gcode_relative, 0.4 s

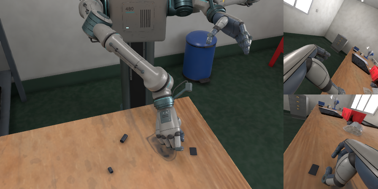R 758 103 36, 20 38 -90, 97 -21 13, 11, tips 17 25 104, 18 68 104, 7 35 84, -9 31 76, -18 31 68. L 582 252 301, 87 -38 -33, -41 -91 -4, 93, tips 15 10 122, 21 -103 119, 4 -105 123, -13 -106 119, -28 -102 98. Camera 1349 -61 746, -77 5 -64, 6 100 0

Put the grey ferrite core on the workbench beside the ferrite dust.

T1 G91 G1 X17.8 Y-88.0 Z7.6 A0.4 B1.7 C-15.3 S11.7
T1 M100 (thumb) 1.2 0.0 -0.1
T1 M100 (index) 0.4 1.4 1.2
T1 M100 (middle) 0.0 0.3 1.1
T1 M100 (ring) 0.1 -0.1 1.0
